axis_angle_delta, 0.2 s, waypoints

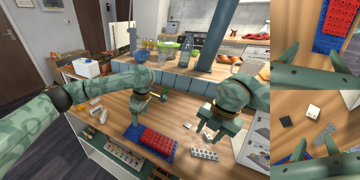R 513 -182 74, 0 1 -100, -58 -81 -1, 45. L 546 84 63, 0 1 -100, -96 28 0, 80. Base. Head 15 35. Camera 216 20 448, 79 21 -57, 26 -97 0

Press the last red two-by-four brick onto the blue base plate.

right position: 0.0 0.2 -0.1; rotation: -0.54 -0.49 0.69 0.5
left position: 0.1 0.2 -0.1; rotation: -0.99 -0.04 0.10 0.2
base: 1.8 5.9 -4.6
head: -0.2 0.1
